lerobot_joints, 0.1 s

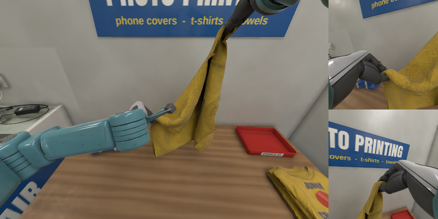R joints 125 39 -77 105 50 -91 104, 571 -172 591, 67 27 -70, 68 -59 43, 0, tips 15 38 125, 22 49 125, 4 45 125. L joints 80 23 -72 121 19 -105 121, 532 43 314, 51 -38 -77, -78 -59 -22, 0, tips 16 -37 125, 22 -51 126, 5 -47 124. Torso joints 328. Base. Head 0 33. Camera 150 0 604, 84 0 -55, 0 -100 0
{"right_j1.pos": 125.0, "right_j2.pos": 39.4, "right_j3.pos": -76.9, "right_j4.pos": 105.3, "right_j5.pos": 50.3, "right_j6.pos": -90.8, "right_j7.pos": 103.9, "right_grip.pos": 0, "right_thumb_x.pos": 14.9, "right_thumb_y.pos": 37.9, "right_thumb_z.pos": 125.1, "right_index_x.pos": 21.6, "right_index_y.pos": 49.1, "right_index_z.pos": 125.3, "right_middle_x.pos": 4.1, "right_middle_y.pos": 45.4, "right_middle_z.pos": 124.6, "left_j1.pos": 79.7, "left_j2.pos": 23.2, "left_j3.pos": -72.1, "left_j4.pos": 121.1, "left_j5.pos": 18.6, "left_j6.pos": -104.7, "left_j7.pos": 121.1, "left_grip.pos": 0, "left_thumb_x.pos": 15.8, "left_thumb_y.pos": -37.4, "left_thumb_z.pos": 125.1, "left_index_x.pos": 22.1, "left_index_y.pos": -50.8, "left_index_z.pos": 125.8, "left_middle_x.pos": 4.7, "left_middle_y.pos": -46.6, "left_middle_z.pos": 124.4, "t1.pos": 328.2, "forward.pos": 0.0, "left.pos": 0.0, "turn_left.pos": 0.0, "pan.pos": 0.0, "tilt.pos": 33.1}

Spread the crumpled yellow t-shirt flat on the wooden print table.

{"right_j1.pos": 124.0, "right_j2.pos": 43.8, "right_j3.pos": -74.7, "right_j4.pos": 106.8, "right_j5.pos": 54.3, "right_j6.pos": -85.5, "right_j7.pos": 96.7, "right_grip.pos": 0, "right_thumb_x.pos": 20.2, "right_thumb_y.pos": 75.5, "right_thumb_z.pos": 104.5, "right_index_x.pos": 18.0, "right_index_y.pos": 23.8, "right_index_z.pos": 111.2, "right_middle_x.pos": 5.8, "right_middle_y.pos": 35.1, "right_middle_z.pos": 118.2, "left_j1.pos": 82.9, "left_j2.pos": 29.1, "left_j3.pos": -69.0, "left_j4.pos": 123.9, "left_j5.pos": 24.5, "left_j6.pos": -100.6, "left_j7.pos": 112.0, "left_grip.pos": 0, "left_thumb_x.pos": 20.4, "left_thumb_y.pos": -75.8, "left_thumb_z.pos": 104.6, "left_index_x.pos": 17.5, "left_index_y.pos": -24.4, "left_index_z.pos": 111.7, "left_middle_x.pos": 5.1, "left_middle_y.pos": -36.3, "left_middle_z.pos": 117.9, "t1.pos": 328.3, "forward.pos": 0.0, "left.pos": 0.0, "turn_left.pos": 0.0, "pan.pos": 0.1, "tilt.pos": 33.2}
